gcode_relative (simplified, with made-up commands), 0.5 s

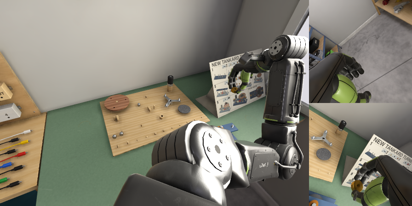R -87 -662 253, -1 -1 -100, 50 -87 0, 20, tips 15 28 124, 24 63 125, 6 63 125, -10 42 56, -22 41 51. L 220 533 285, 1 1 -100, -71 -71 -1, 41, tips 15 -19 124, 21 -75 125, 4 -75 125, -13 -75 121, -28 -76 109. Base. Head -70 40. Camera 46 -80 595, 26 -72 -64, -94 -34 0

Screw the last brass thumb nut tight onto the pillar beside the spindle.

T1 G91 G1 X-38.4 Y29.6 Z-75.1 A-0.1 B0.3 C5.1 S5.4
T2 G91 G1 X0.3 Y0.7 Z-0.4 A0.0 B0.0 C0.0 S40.4
